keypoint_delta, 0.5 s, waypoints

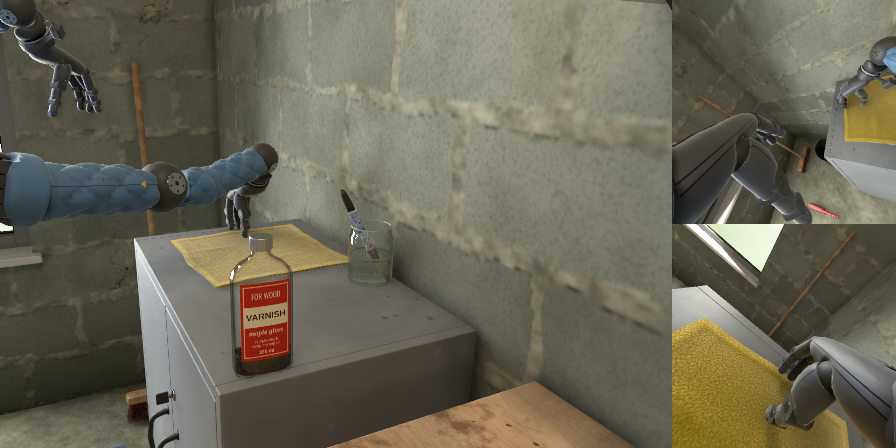R -232 422 1364, -2 100 2, -50 -3 86, 48, tips 17 14 124, 26 79 125, 6 79 125, -15 79 121. L -552 124 1227, 0 100 0, -30 0 -95, 96, tips 17 13 122, 29 -106 123, 6 -107 125, -18 -107 121. Camera 448, 1 29 96, 100 -2 0

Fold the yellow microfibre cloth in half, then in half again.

R499510501499500504504500497t500500500i500500500m500500500r500500500 L500500500501501501501501501
